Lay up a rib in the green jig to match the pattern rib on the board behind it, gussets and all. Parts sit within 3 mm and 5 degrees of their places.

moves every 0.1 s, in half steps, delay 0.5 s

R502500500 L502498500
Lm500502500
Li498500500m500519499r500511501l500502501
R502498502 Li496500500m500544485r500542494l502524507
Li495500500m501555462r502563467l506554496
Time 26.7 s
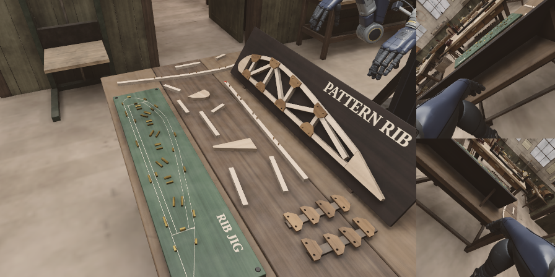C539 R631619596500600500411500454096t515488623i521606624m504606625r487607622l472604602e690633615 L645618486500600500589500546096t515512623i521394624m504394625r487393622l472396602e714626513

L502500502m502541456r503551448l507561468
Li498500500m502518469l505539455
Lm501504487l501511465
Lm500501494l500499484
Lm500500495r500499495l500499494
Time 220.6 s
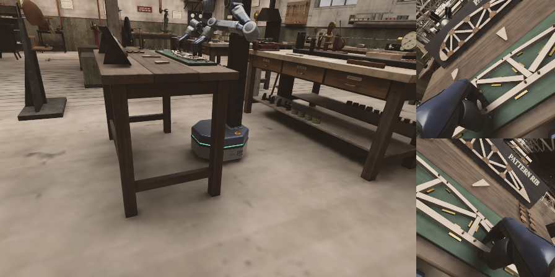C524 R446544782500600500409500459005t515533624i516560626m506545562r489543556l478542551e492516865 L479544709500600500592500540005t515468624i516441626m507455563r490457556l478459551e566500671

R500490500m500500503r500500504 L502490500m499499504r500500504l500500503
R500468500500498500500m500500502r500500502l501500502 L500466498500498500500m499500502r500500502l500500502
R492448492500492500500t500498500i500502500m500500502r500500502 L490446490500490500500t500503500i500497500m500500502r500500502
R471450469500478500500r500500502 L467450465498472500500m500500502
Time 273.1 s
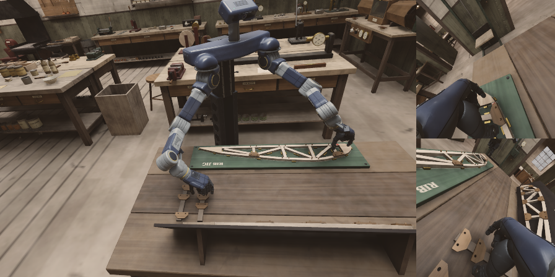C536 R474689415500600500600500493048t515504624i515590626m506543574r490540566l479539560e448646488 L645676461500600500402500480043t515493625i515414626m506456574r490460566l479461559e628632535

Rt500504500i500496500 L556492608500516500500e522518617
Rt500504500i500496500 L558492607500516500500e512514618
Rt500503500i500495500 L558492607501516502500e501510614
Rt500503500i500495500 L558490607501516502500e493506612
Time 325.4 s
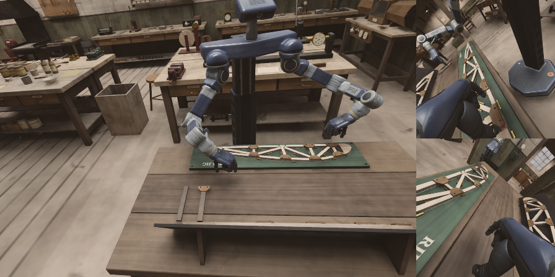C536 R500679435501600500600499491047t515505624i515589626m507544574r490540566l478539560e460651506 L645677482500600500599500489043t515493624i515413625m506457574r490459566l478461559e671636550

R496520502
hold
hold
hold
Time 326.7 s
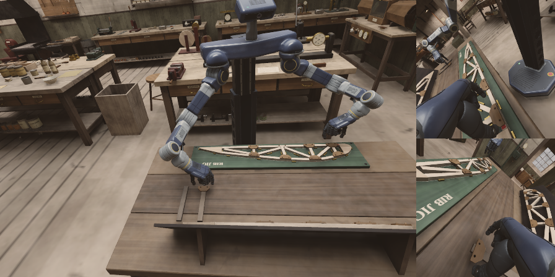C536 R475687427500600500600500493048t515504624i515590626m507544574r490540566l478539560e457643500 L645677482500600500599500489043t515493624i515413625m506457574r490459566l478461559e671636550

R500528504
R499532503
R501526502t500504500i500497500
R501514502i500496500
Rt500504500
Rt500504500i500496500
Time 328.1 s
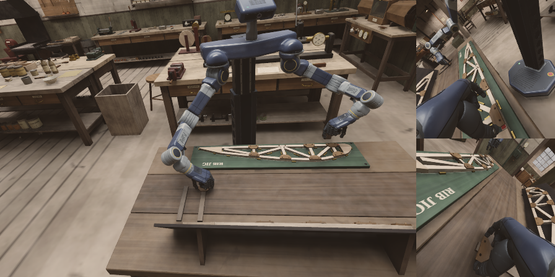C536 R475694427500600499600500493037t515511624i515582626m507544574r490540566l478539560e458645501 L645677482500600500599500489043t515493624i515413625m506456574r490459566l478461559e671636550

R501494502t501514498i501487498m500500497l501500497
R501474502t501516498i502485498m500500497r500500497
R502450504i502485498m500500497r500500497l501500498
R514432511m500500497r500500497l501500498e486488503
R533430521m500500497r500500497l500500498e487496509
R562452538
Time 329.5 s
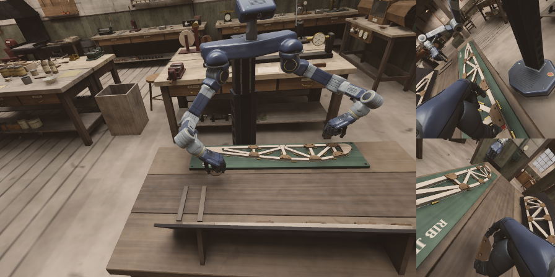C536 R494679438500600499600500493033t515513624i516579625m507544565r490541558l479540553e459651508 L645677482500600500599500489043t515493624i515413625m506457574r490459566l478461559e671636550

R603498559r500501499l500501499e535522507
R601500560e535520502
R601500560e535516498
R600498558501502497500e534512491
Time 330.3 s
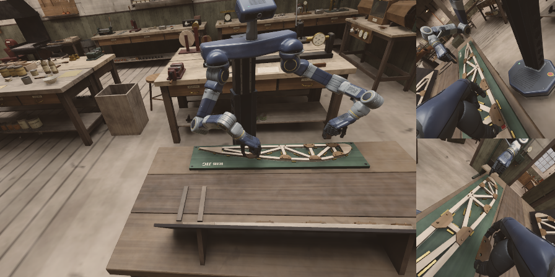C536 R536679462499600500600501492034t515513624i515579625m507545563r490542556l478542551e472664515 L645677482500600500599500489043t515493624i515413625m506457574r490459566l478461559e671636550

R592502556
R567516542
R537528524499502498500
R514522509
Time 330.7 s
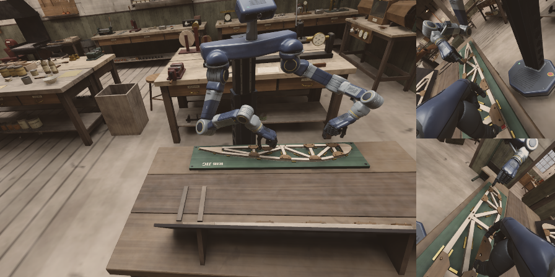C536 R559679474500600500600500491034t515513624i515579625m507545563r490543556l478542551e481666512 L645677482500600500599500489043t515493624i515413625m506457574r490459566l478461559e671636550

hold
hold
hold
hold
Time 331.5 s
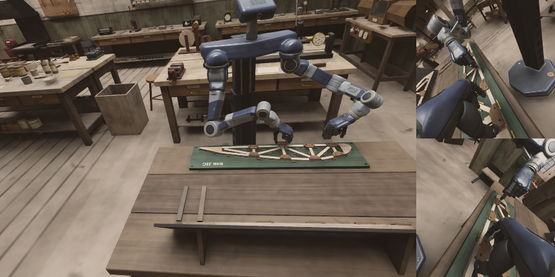C536 R583684488500600500600500491034t515513624i515579625m507545563r490543556l478542551e491667508 L645677482500600500599500489043t515493624i515413625m506457574r490459566l478461559e671636550

R496500502
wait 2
R498510501 L488486511
R497518499 L474474525e504496516
R496518500e493500504 L459458539e509490527
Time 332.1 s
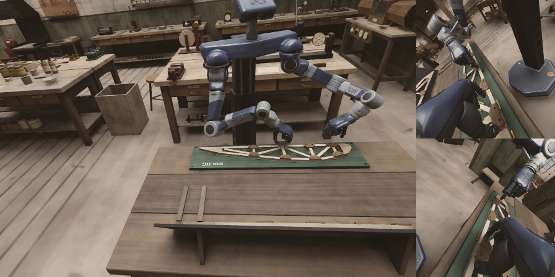C536 R583683488500600500600500491034t515513624i515579625m507545563r490543556l478542551e491667509 L645677482500600500599500489043t515493624i515413625m506457574r490459566l478461559e671636550

R496512502t501512499i501489499e496500500 L451444548e518474534
Rt500504500i500496500 L446440553e517472532
Rt500499500i500501500 L449446549e508484525
Rt500498500i500502500 L460458536e503494514
Rt500497500i500503500 L474472525e502498508
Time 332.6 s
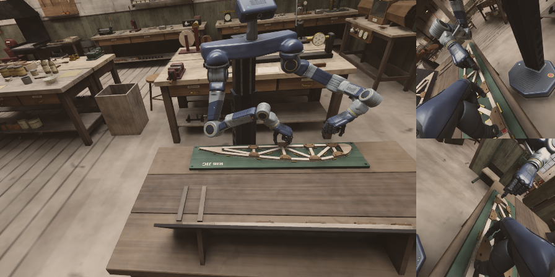C536 R583686488500600500600500491034t515513624i515579625m507545563r490543556l478542551e490668510 L643674484500600500599500489043t515493624i515413625m506457574r490459566l478461559e671636552

Rt500496500i500504500 L486486512e501498502
Rt500496500i500505500m500499505r500500503l501498503 L493494504501500502500e502498499
Rm500499506r500499504l500499503 L498498501
R496496502t500499500m500500506r500498507l501498506
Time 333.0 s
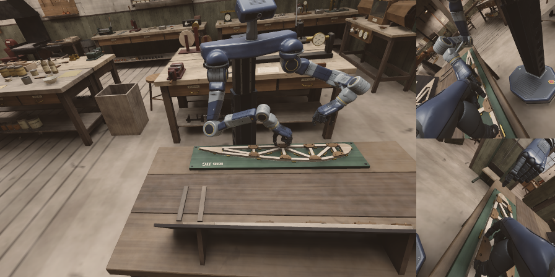C536 R582687488500600500600500491035t515513624i515580626m507545563r490543556l478542551e490668511 L634664494501600499599499489043t515493624i515413625m506457574r490459566l478461559e674632559

R495474503m500500506r500499504l500499503
R489450506m500500505r500500504l501498503
R471430513m500499504r500500502l501499503
R452422520r500500502
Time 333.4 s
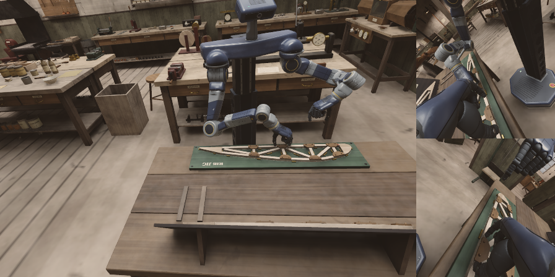C536 R582687488500600500600500491041t515508624i515585626m507545564r490542556l478542551e490668511 L629659498500600500599500489043t515493624i515413625m506456574r490459566l478461559e674631561

R439424525r500500502
R438430528l500500501
R450446521r500499501
R465466516r500499501
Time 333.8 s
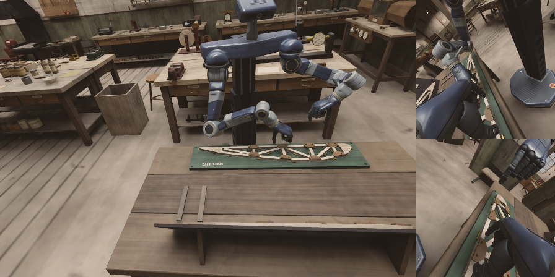C536 R582682488500600500600500491043t515507624i515586625m507544572r490541563l478539556e490667508 L629659498500600500599500489043t515493624i515413625m506456574r490459566l478461559e674631561

R481482507
R493494504501500502500
hold
hold
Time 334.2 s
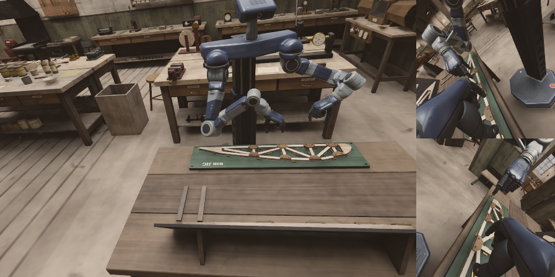C536 R570666493501600499600499491043t515507624i515586625m507543574r490541565l479539559e487665506 L629659498500600500599500489043t515493624i515413625m506456574r490459566l478461559e674631561

hold
hold
hold
hold
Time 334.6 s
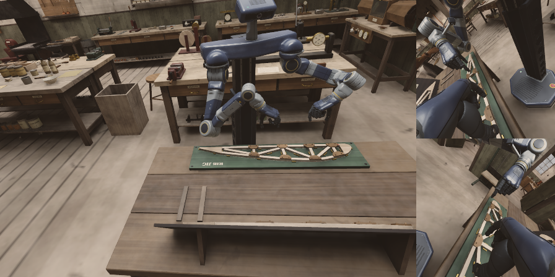C536 R566661495500600500600500491043t515507624i515586625m507543574r490540566l479539559e486663504 L629659498500600500599500489043t515493624i515413625m506456574r490459566l478461559e674631561

hold
hold
hold
hold
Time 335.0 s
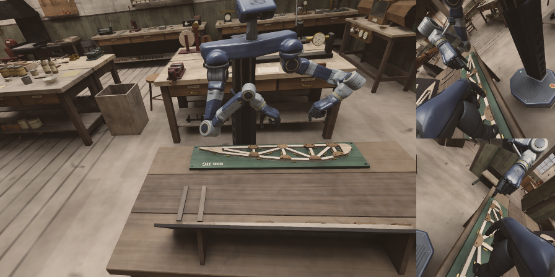C536 R566661495500600500600500491043t515507624i515586625m507543574r490540566l479539559e486663504 L629659498500600500599500489043t515493624i515413625m506456574r490459566l478461559e674631561

hold
hold
hold
hold
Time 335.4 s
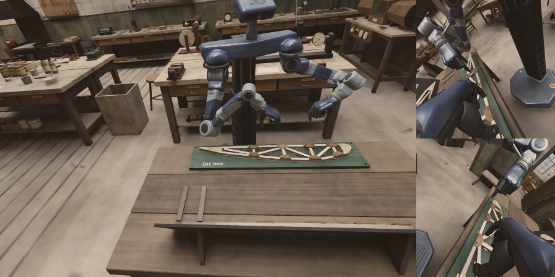C536 R566661495500600500600500491043t515507624i515586625m507543574r490540566l479539559e486663504 L629659498500600500599500489043t515493624i515413625m506456574r490459566l479461559e674631561

done
